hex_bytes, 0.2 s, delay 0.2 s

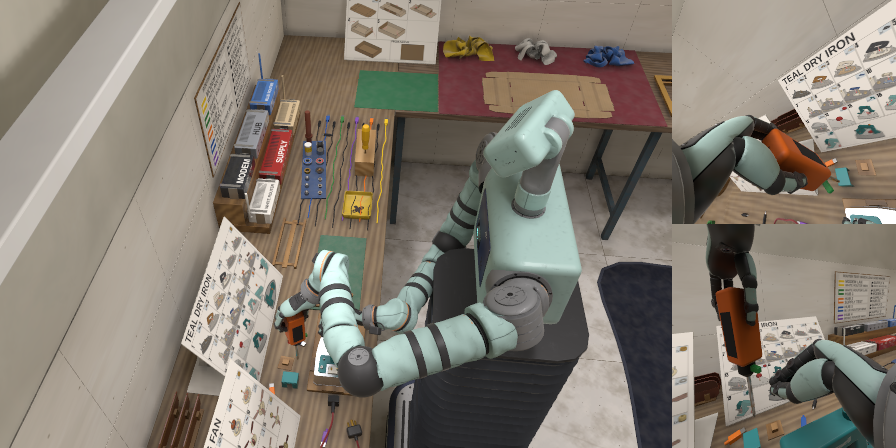R -52 1280 798, -73 56 -39, -60 -26 76, 0, tips 12 34 105, 19 40 105, 5 42 105. L -119 1197 772, -1 100 3, 91 -1 42, 36, tips 13 -14 105, 20 -63 105, 6 -63 105. Base. Camera 1487, -1 74 67, 100 1 0

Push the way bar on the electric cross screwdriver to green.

7FF80F7FF800800800FE9800800800800800800800800800810808800800800800BBD800800800800800800800800800800800800
